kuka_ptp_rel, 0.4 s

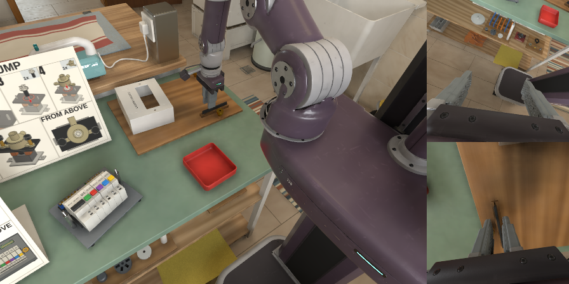R joints 100 66 -8 112 -1 11 83, -6 -559 865, 0 1 -100, -3 -100 -1, 20. L joints 34 28 14 129 55 44 17, 313 208 1030, 9 -63 -77, -98 -20 6, 94. Torso joints 806. Base. Camera 430 30 1489, -41 -52 -75, -82 57 5

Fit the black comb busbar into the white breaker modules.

R: PTP_REL {A1 0.11, A2 3.64, A3 0.98, A4 -2.79, A5 -0.28, A6 -1.83, A7 0.18}
